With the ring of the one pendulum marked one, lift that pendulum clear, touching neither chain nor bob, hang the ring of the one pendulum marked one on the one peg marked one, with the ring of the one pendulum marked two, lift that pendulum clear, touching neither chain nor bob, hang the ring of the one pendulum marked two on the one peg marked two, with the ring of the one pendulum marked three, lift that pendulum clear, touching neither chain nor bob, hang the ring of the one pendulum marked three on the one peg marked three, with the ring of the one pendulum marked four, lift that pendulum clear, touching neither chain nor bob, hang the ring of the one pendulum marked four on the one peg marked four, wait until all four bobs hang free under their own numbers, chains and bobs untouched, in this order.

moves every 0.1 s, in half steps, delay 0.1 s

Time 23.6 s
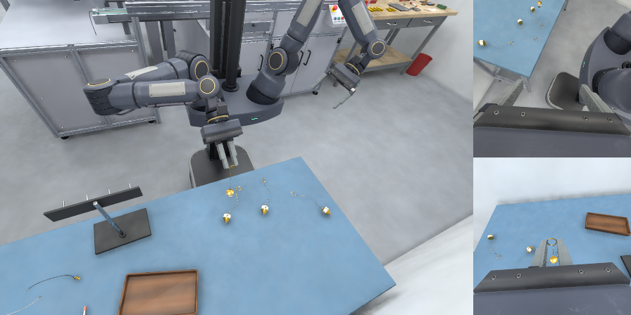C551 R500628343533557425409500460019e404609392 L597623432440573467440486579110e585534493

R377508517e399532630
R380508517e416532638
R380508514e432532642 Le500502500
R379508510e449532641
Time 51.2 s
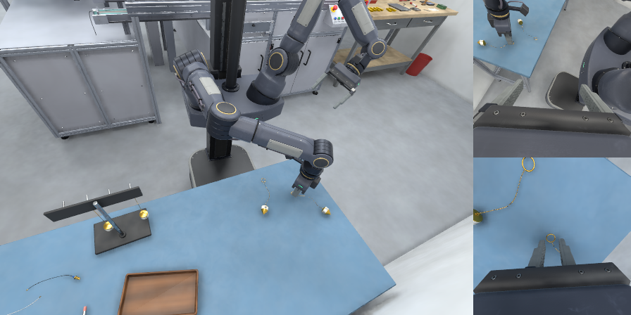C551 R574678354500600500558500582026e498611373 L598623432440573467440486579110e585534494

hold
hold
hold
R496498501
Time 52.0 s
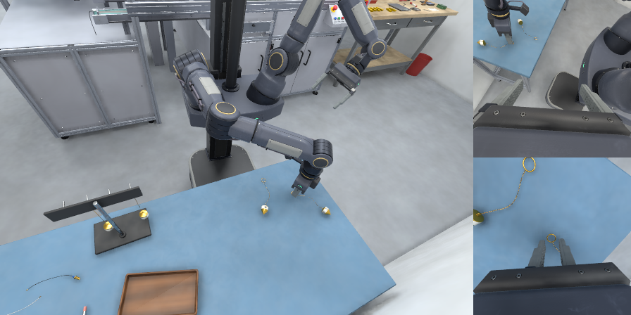C551 R573678354500600500558500582026e498610373 L598623432440573467440486579110e585534494

hold
hold
R497506500500502500500
R496514501499506498500
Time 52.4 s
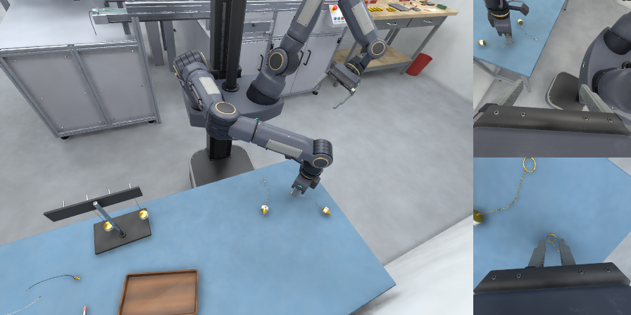C551 R573678354500600500558500581026e498611373 L598623432440573467440486579110e585534494

R496518501499506498500
R497516500
R498512501
R498506501
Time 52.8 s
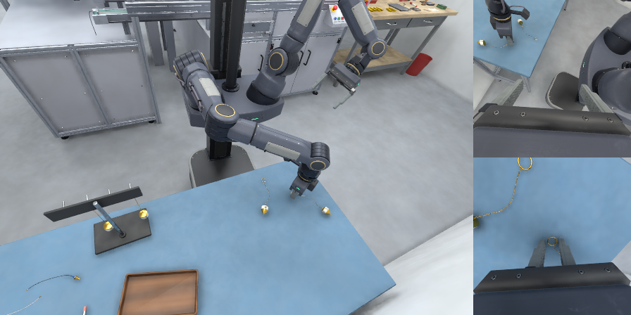C551 R573682354501600500560500580026e497613373 L598623432440573467440486579110e585534494

hold
hold
hold
R498500501500500500485
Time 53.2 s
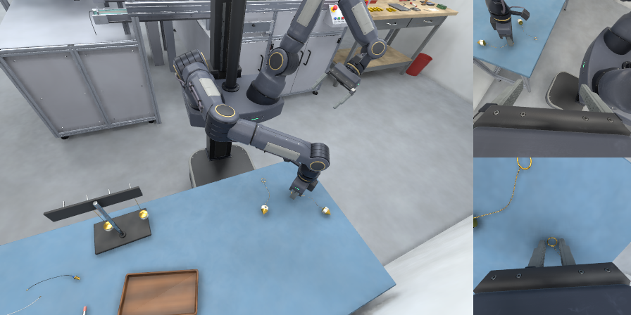C551 R573682354501600500560500580026e497613373 L598623432440573467440486579110e585534494

hold
hold
hold
hold
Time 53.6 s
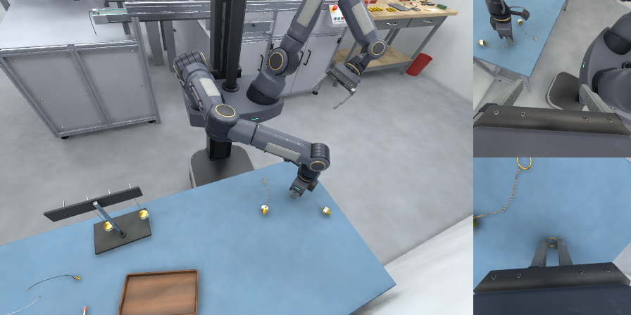C551 R573682354500600500561500580019e498613373 L598623432440573467440486579110e585534494

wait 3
R498502501492500491500
R497502500484500480500
R494502499471500464500
R494502499460500450500
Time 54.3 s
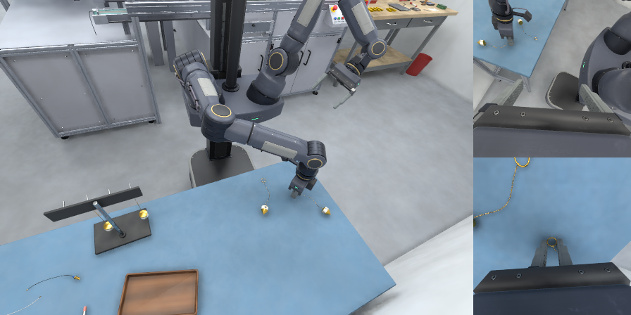C551 R573681353511599492561500580019e488611370 L598623432440573467440486579110e585534494

R494500502456500446500e397500480
R494502505459500446500 Le502498499
R495502507465500454500e438514493
R496502508480498472500e473504499
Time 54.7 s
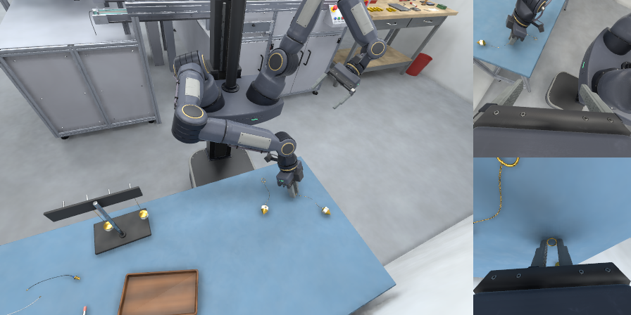C551 R573680353547580463561500579019e469611366 L597623432440573467440486578110e585534493

R498504507
hold
hold
hold
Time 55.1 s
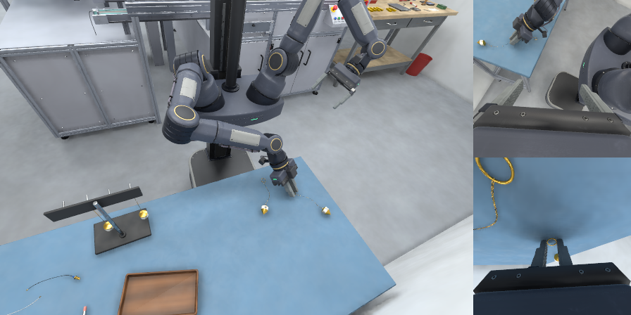C551 R573680354554574459561500579019e468611366 L597623432440573467440486578110e585534494

R498502504
R498498504503502500500
R498490501512514496500
R503480497524530491500
R507472492537550485500e510510500
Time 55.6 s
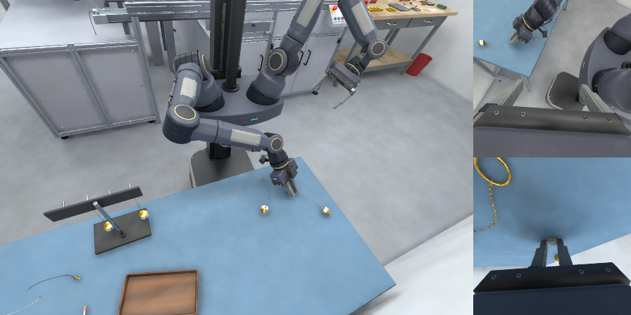C551 R573679354552575460566494575019e468611366 L597623432440573467440486578110e585534494

R511468488549566481500e516516500 Le505492493
R513470484553576480500e526516500
R519470482553582480500e538514503
R525470480551588477500e542512504
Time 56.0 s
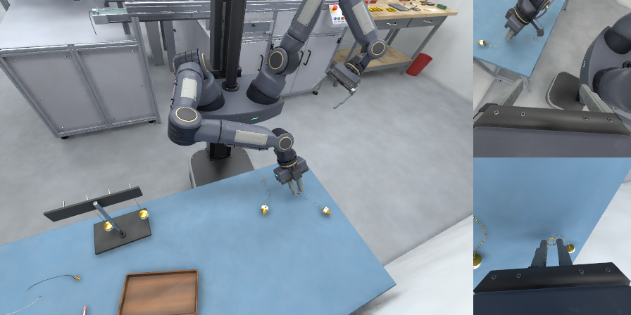C551 R575673351543583465590465527019e474614367 L597623432440573467440486579110e585534493

R529470479545590474500e543512506
R531470478540594470500e545510508
R532470479536596468500e546508509
R532470479534600465500e547508511
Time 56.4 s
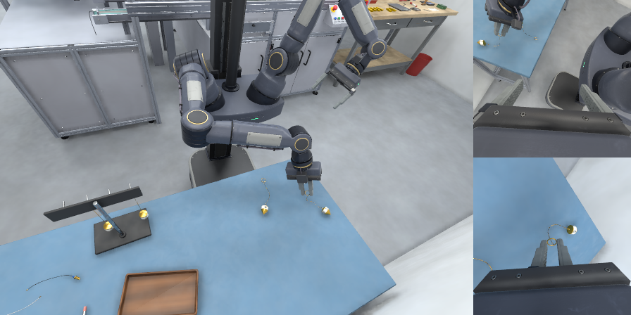C551 R582667346537587467574451454019e483616368 L597623432440573467440486579110e585534494

R533470481531600465500e547508514
R533470481529602463500
R533470481528604462500
R533470484525608454500
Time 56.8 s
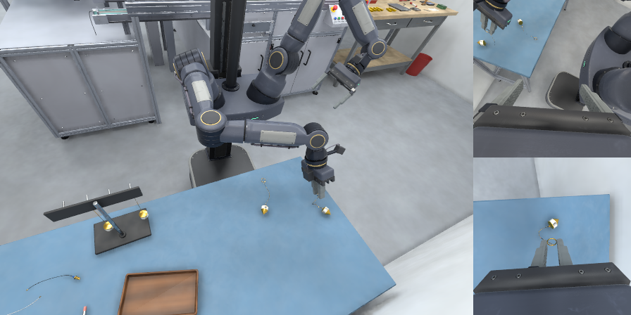C551 R589662342533587462519455413019e491616371 L598623432440573467440486579110e585533493

R533470486517608448500
R528470487506604441500e533516515
R524468488498598434500
R518470491488578438500
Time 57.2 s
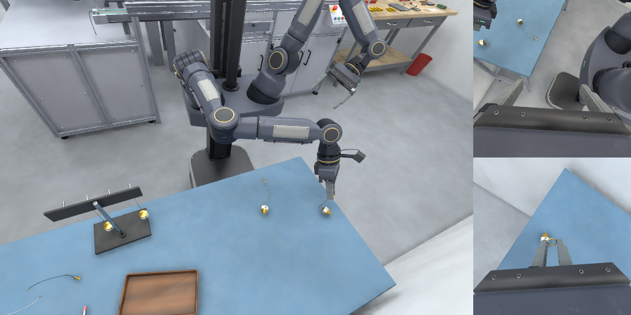C551 R596656339530581450439476425019e500617374 L598623432440573467440486578110e585533493

R513468494480552449500
R506470498478528466500
R500468500479512481500
R497468500487502493500
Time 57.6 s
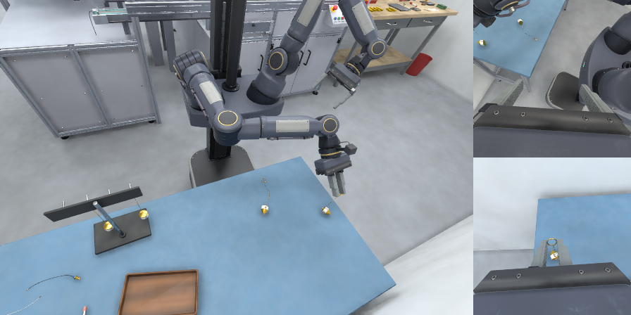C551 R599649337532561428409500459019e502619375 L598623432440573467440486579110e585534494

R498468501
R498466501
R498464501
R493460501
